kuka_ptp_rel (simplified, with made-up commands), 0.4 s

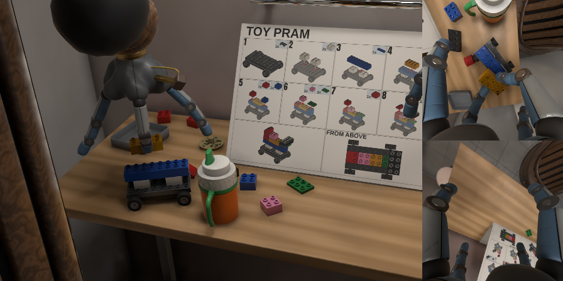R joints 70 38 -90 97 38 -95 -66, 603 -336 220, 0 0 -100, 0 100 0, 195, tips 0 -110 179, 109 0 179, 0 109 179, -109 0 179. L joints -84 43 129 109 -33 -80 -1, 435 237 124, 0 0 -100, -69 -73 0, 25, tips 0 22 178, 120 0 175, 0 -22 178, -124 0 174. Torso joints 628. Base. Camera -314 -594 716, 66 58 -48, 62 -78 -10

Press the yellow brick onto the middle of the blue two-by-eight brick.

R: PTP_REL {A1 -0.09, A2 0.01, A3 0.05, A4 -0.06, A5 0.01, A6 0.00, A7 0.02}
L: PTP_REL {A1 -3.29, A2 -0.68, A3 1.25, A4 -2.05, A5 1.01, A6 1.89, A7 -1.70}
L: GRIP(10.2)
L: SET_index({index_x -2.3, index_y 0.0, index_z 1.2})
L: SET_middle({middle_x 0.4, middle_y -1.0, middle_z 0.0})
